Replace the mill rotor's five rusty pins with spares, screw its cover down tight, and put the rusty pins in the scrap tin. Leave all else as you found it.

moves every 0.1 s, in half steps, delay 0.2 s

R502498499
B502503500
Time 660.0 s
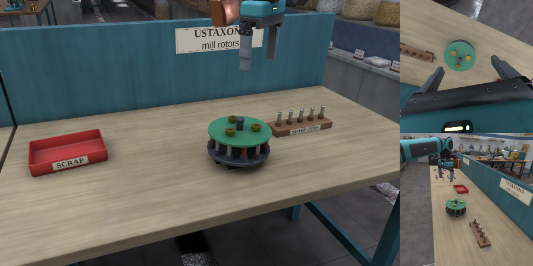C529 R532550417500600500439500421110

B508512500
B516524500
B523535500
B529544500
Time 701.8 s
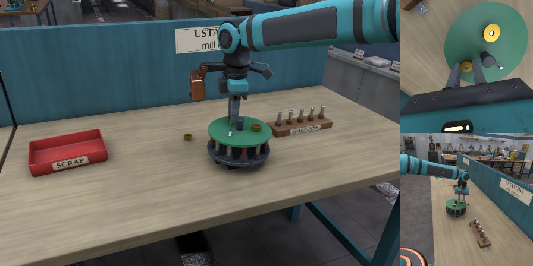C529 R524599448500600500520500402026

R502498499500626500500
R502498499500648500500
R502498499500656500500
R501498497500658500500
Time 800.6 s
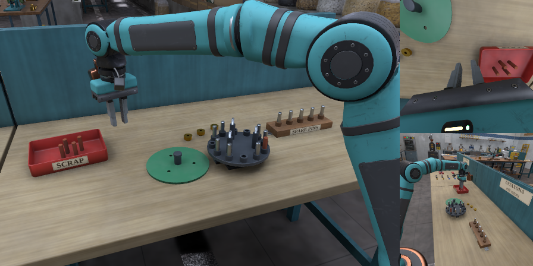C529 R447599441500600500421500439021

R687478475500502500500
R688478477
R688478477
R688478477
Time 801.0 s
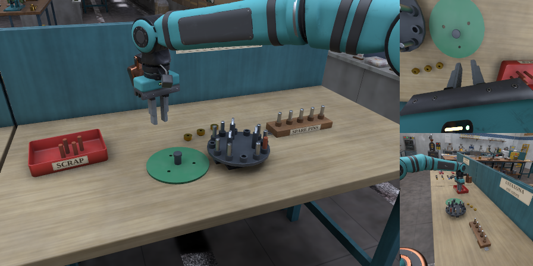C529 R476596438499600500421500439021

R687478475501502497500
R688482477
R688490477
R683504477
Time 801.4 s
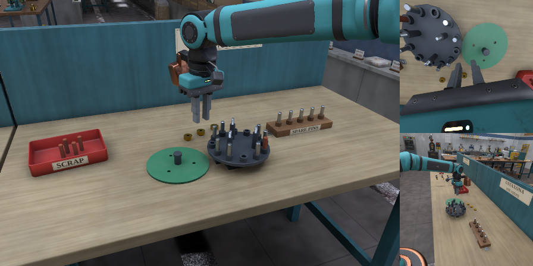C529 R504593434499600500420499440021

R666528479
R640552481500502500500
R595564488
R555564493
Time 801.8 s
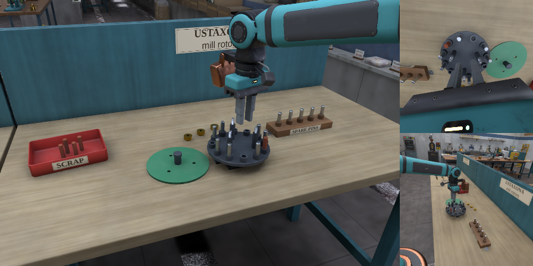C529 R532593431499600500420500441021

R523556497
R508548498
R504534498
R502520499
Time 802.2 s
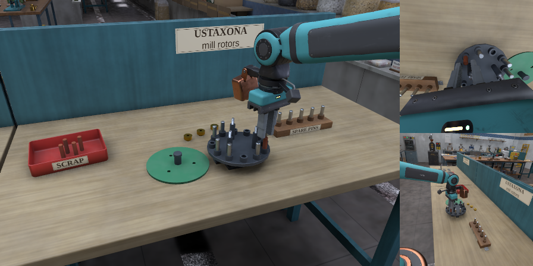C529 R544603429499600500419499441021

hold
hold
hold
hold
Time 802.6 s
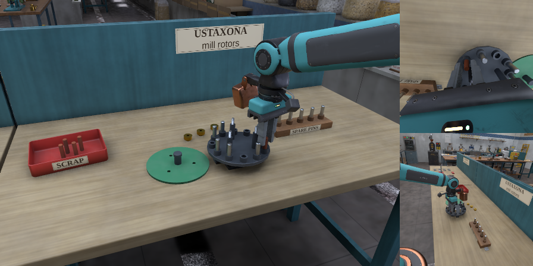C529 R545607429500600500419500441021

hold
R501498497
R500498496
hold
hold
R499498498
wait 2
R502498499500500500478
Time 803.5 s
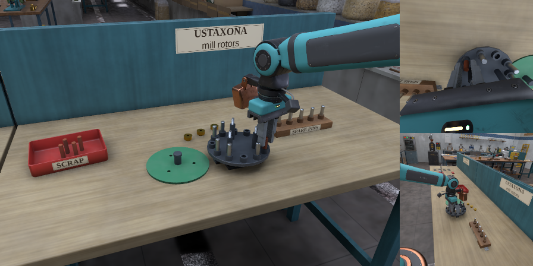C529 R544607429500600500419500441021

hold
hold
hold
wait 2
R499482498
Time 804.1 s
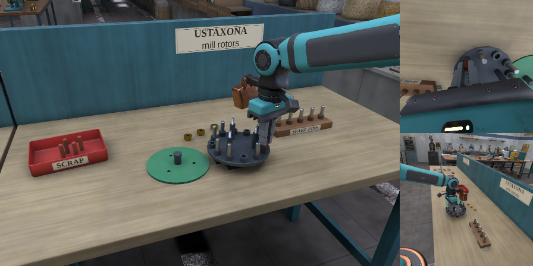C529 R544607429500600500419500441010

R499454498500498500500
R484420499500492500500
R461394502500486500500
R420392507500480500500
R379414510500478500500
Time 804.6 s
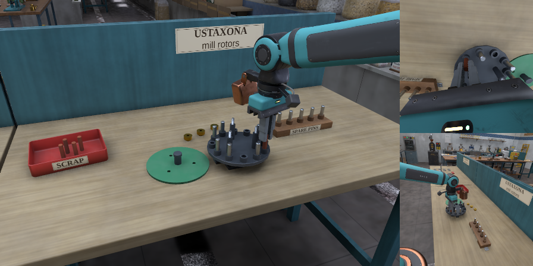C529 R544603429500600500420500441010

R345450513500476500500
R326484514500474500500
R317508514500474500500
R315520515500474500500
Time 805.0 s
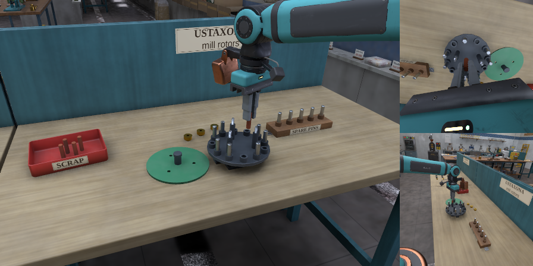C529 R529589431500600500427500432010

R315528515499474503500
R315532515499474503500
R315534515499474503500
R315534515501474502500
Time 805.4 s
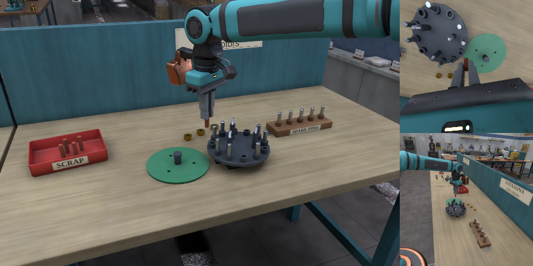C529 R501590433501600500437501423010

R315532515501474502500
R315532515501474502500
R315532515499474503500
R315534515498474501500
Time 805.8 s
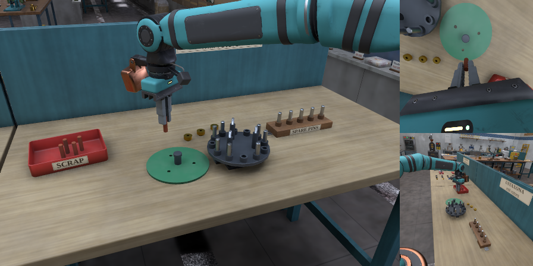C529 R473596436501600500448500415010

R316536517498474501500
R319538515500474500500
R336538513501476502500
R362536511501480502500
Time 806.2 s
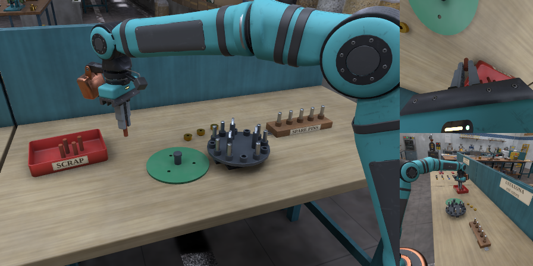C529 R444601439501600500460500408010

R403538509501486502500
R445546506
R477552503
R494550501
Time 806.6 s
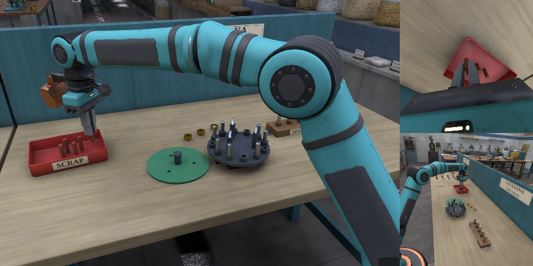C529 R423606440501600500470500404010

R500540500
hold
hold
hold
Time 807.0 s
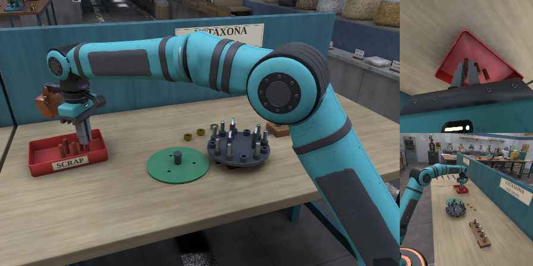C529 R418614441500600500473500404010

hold
hold
hold
R503496501
R504496503
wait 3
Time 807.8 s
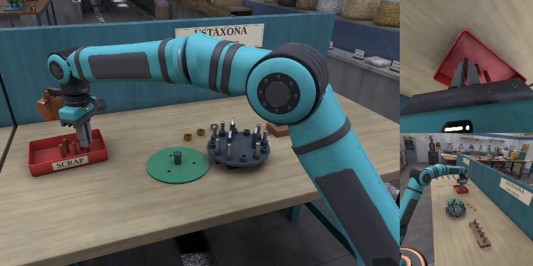C529 R418616441500600500473500404010

R502498499500500500512
hold
hold
hold
R503492501
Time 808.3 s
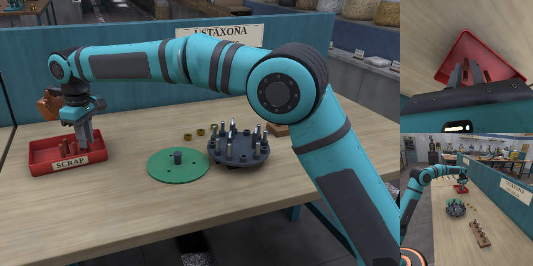C529 R418616441500600500473500404022

R504470500
R510446502
R540428509500504500500
R576426518500508500500
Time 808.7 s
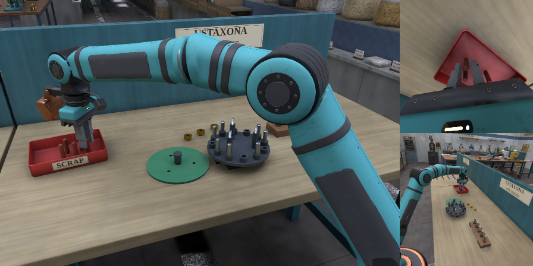C529 R418616441500600500473500404022

R620438529500512500500
R653454537500516500500
R671472541500516500500
R681484543500518500500
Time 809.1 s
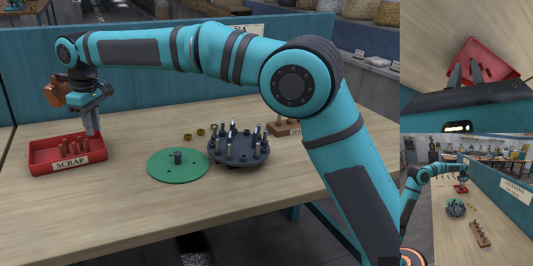C529 R426606443500600500470500405022

R683490542500518500500
R684492544500518500500
R684494544500516500500
R684496544500516500500
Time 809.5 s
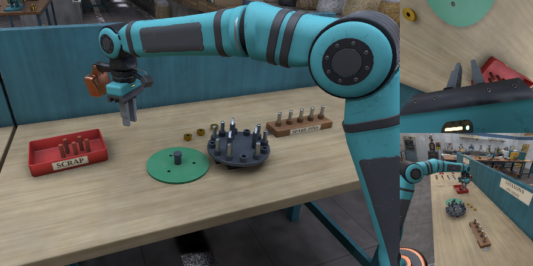C529 R453602450500600500461500408022

R684496544500516500500
R684496544502518499500
R685494543501518497500
R683494542501518497500
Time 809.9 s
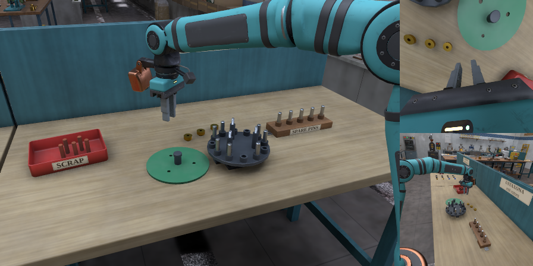C529 R481602457499600500453499412022

R683496542501516497500
R683496542502516499500
R684496544502516499500
R684496544500518500500
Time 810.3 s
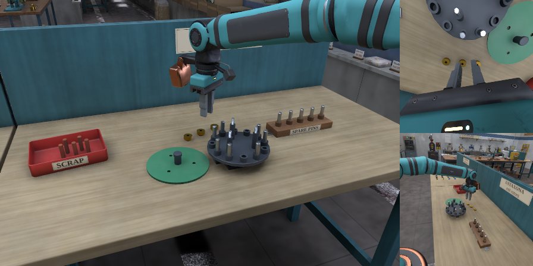C529 R509601463500600500445499417022

R684498544499518498500
R681502543499518498500
R670506539501516497500
R652516535501514497500
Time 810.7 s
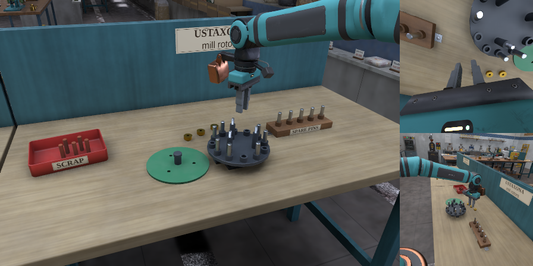C529 R537601470499600500437499422022

R614524525502510499500
R576534518502506499500
R539540510
R515540504
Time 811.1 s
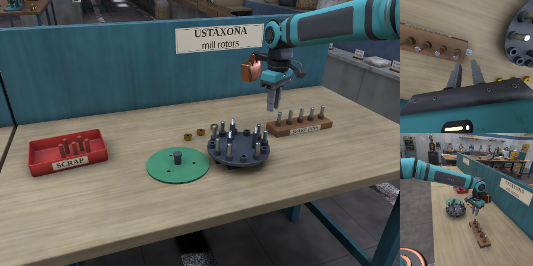C529 R561603476499600499431499427022

R504530500
R501518497
R501506497
hold
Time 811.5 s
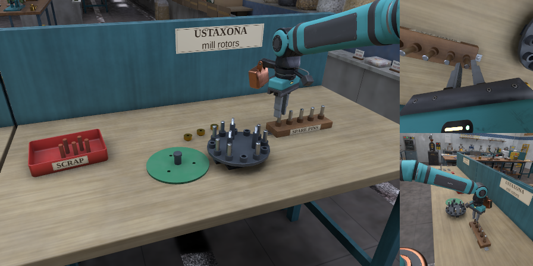C529 R566610477500600500430499428022

hold
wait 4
R498498496
hold
hold
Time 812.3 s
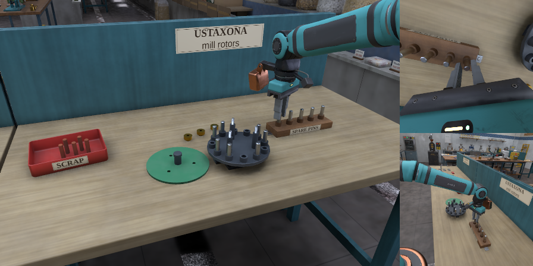C529 R566611477500600500430500428022

R500498496500502500478
hold
hold
hold
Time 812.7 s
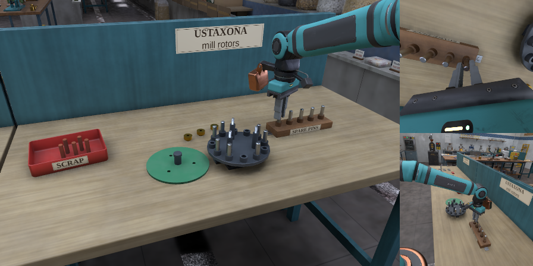C529 R565611477500600500430500428011

R501484497
R499460498
R487434487
R462414470
R430410446
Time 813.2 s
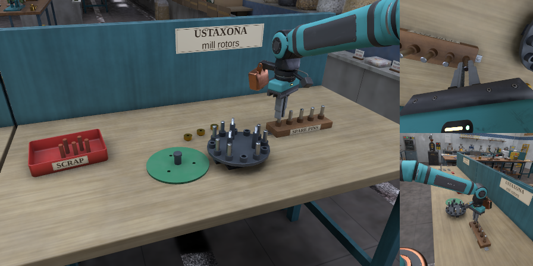C529 R565610477500600500430500429010

R402416426
R382426412
R370438402
R365446398
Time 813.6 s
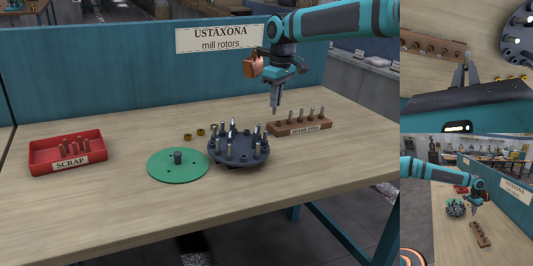C529 R559599473500600500430500429010

R363452397
R362462395
R359476394
R366502400
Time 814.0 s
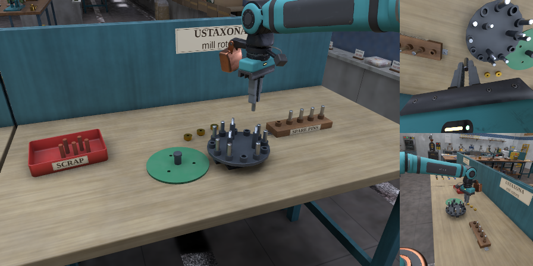C529 R537588457500600500430500429010

R381536410
R408564430
R438578453
R469574473
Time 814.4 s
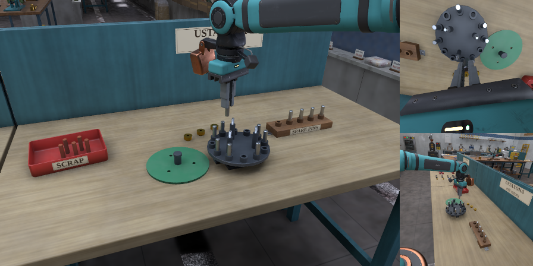C529 R517587441500600500430501429010

R487562488
R497544495
R499528498
hold
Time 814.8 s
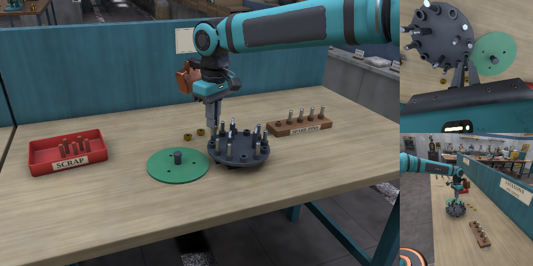C529 R509599436500600500430500429010

R502508499
R502502499
hold
hold
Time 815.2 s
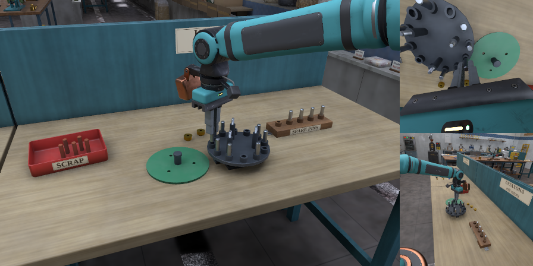C529 R509602436500600500430500429010

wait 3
R502498499
hold
hold
R502500499
R500504500
R500510500
R500516500
R502520499
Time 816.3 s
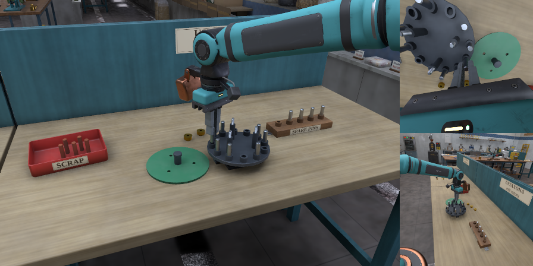C529 R509603436500600500430500429010

R502522499
hold
hold
hold
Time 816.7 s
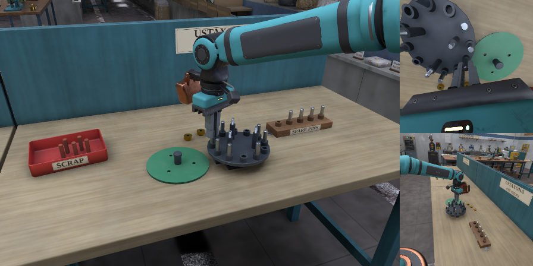C529 R509606436500600500430500429010

hold
R501498497500500500511
hold
hold
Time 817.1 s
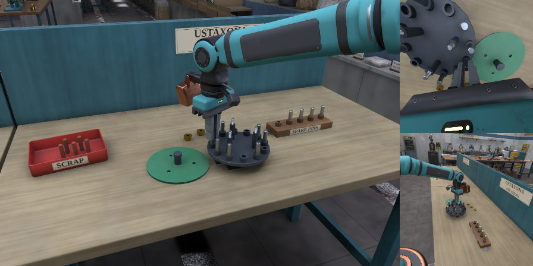C529 R509607436500600500430500429010

hold
R502494499
R502468499500498500500
R508440503
R530418519500496500500
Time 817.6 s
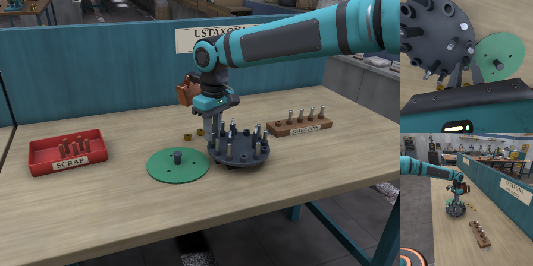C529 R509607436500600500430500429021

R559414537500496500500
R597436563500494500500
R627462582500494500500
R646492594500492500500
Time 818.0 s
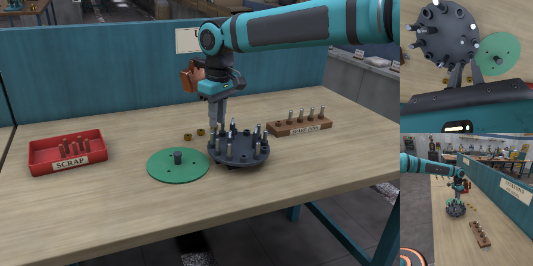C529 R513596439500600500431500427021

R654512601502492499500
R657524602502492499500
R658532604502492499500
R660534603501492497500
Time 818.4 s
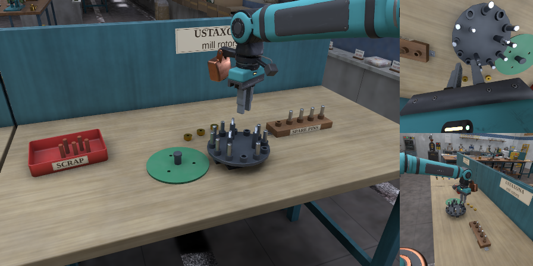C529 R535594453499600499434499425021

R657536602501490497500
R649538595
R633538585502492499500
R602540565502494499500
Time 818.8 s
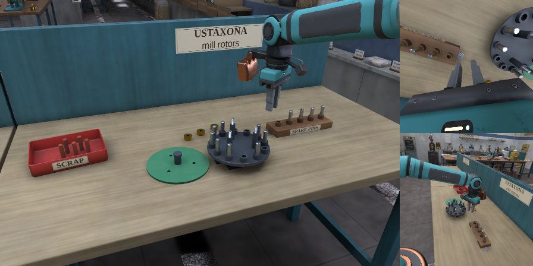C529 R556599467499600499437499422021

R570540545
R539540523
R518540509
R507530501
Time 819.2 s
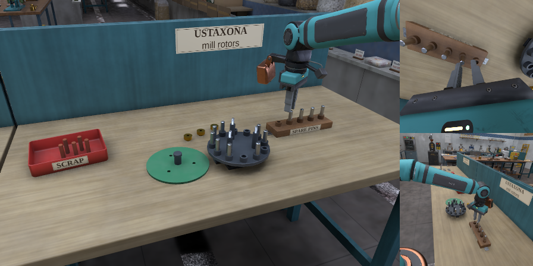C529 R574606479499600500440499420021

R502520499
hold
hold
hold
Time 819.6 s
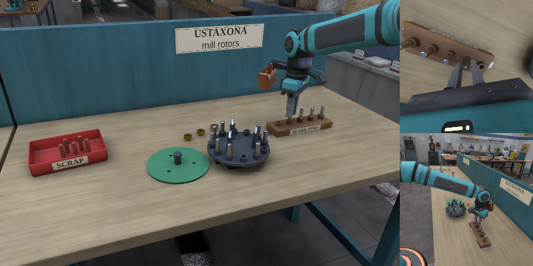C529 R576611480500600500440500420021

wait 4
R500496496
hold
hold
R501496497500500500478
hold
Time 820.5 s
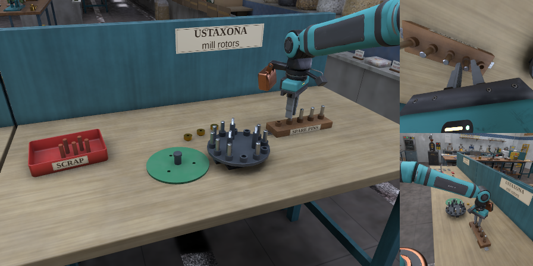C529 R575611480500600500440500420021

hold
R499498498
R498484496
R498458496
R487432479
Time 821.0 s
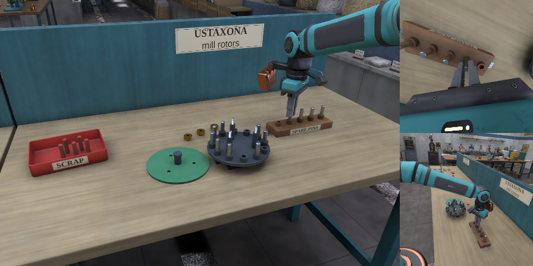C529 R575611480500600500440500420010

R468412454500504500500
R441410418500506500500
R419416389500508500500
R405426369500508500500
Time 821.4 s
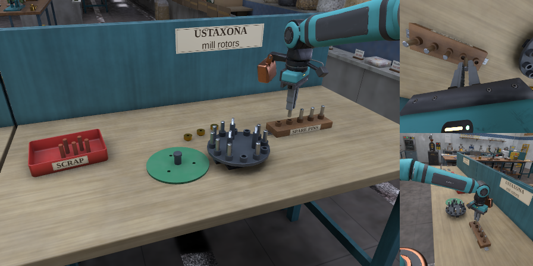C529 R573602477500600500439500420010

R397438359500508500500
R393448355498508501500
R391454351499508503500
R390462349499508503500
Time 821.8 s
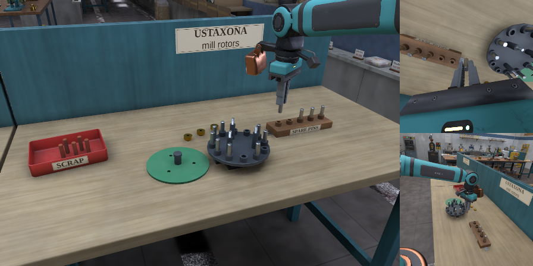C529 R559591458501600500436501423010

R389472348499508503500
R395498354498510501500
R403530365498510501500
R423560391498508501500
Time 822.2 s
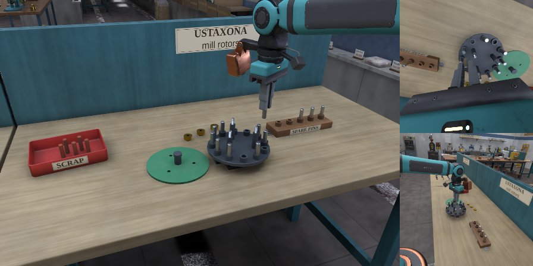C529 R542585436500600501433501426010

R447580426498506501500
R469580457
R486570480
R495550491
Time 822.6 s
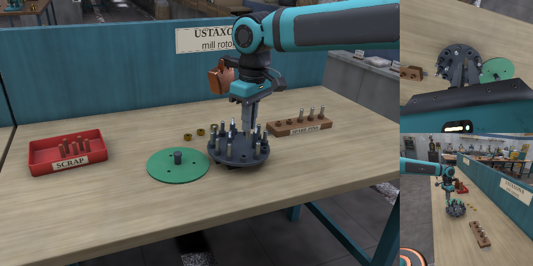C529 R530594420500600500430500429010

R500530496
R501516497
R502506499
hold
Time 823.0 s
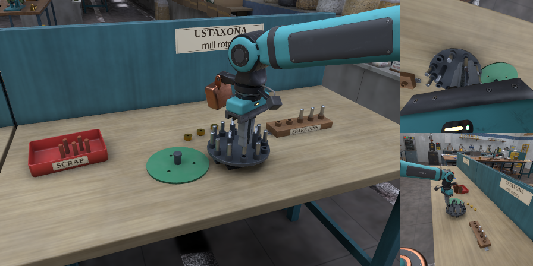C529 R529602418500600500429500429010

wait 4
R502498499
hold
hold
R502502499
R502504499
R502512499
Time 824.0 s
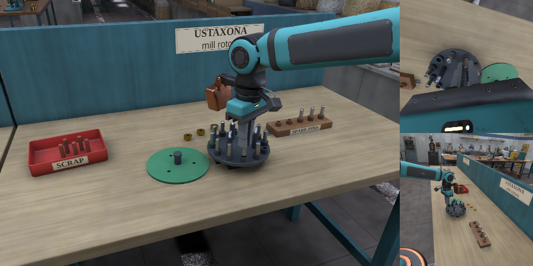C529 R529603418500600500429500429010

R502518499
R502520499
R502520499
R500514500
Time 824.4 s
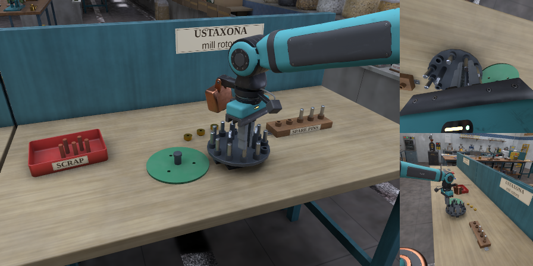C529 R529604418500600500429500429010

hold
hold
hold
R502498499500502500512
